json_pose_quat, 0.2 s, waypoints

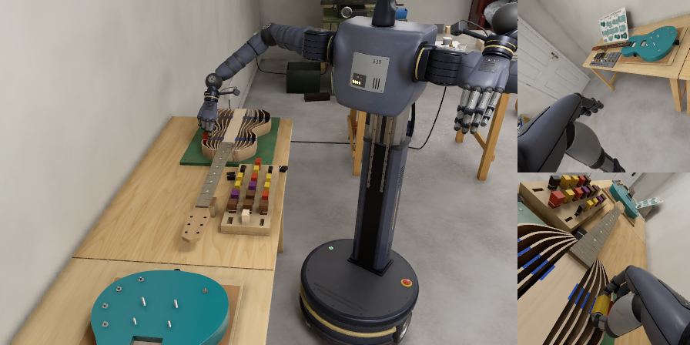R 255 -622 76, 8 -9 -99, 85 53 2, 15, tips 15 26 124, 15 67 125, 7 45 63, -10 43 56, -22 42 51. L 400 380 463, 0 0 -100, -100 0 0, 96, tips 15 12 123, 21 -106 124, 4 -106 125, -13 -107 122, -28 -104 102. Base. Camera 1393 580 877, -66 -55 -52, -62 78 -3
{"right": {"position": [0.255, -0.622, 0.076], "rotation": [0.054, 0.482, 0.874, -0.020], "gripper": 0.015, "thumb": [0.015, 0.026, 0.124], "index": [0.015, 0.067, 0.125], "middle": [0.007, 0.045, 0.063], "ring": [-0.010, 0.043, 0.056], "little": [-0.022, 0.042, 0.051]}, "left": {"position": [0.400, 0.380, 0.463], "rotation": [0.001, 0.707, -0.708, -0.001], "gripper": 0.096, "thumb": [0.015, 0.012, 0.123], "index": [0.021, -0.106, 0.124], "middle": [0.004, -0.106, 0.125], "ring": [-0.013, -0.107, 0.122], "little": [-0.028, -0.104, 0.102]}, "base": [0.000, 0.000, 0.000]}

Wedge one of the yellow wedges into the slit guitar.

{"right": {"position": [0.255, -0.622, 0.078], "rotation": [0.055, 0.484, 0.873, -0.019], "gripper": 0.000, "thumb": [0.016, 0.036, 0.122], "index": [0.017, 0.056, 0.123], "middle": [0.007, 0.044, 0.064], "little": [-0.021, 0.041, 0.052]}, "left": {"position": [0.399, 0.382, 0.463], "rotation": [0.001, 0.707, -0.708, 0.000]}, "base": [0.000, 0.000, -0.001]}
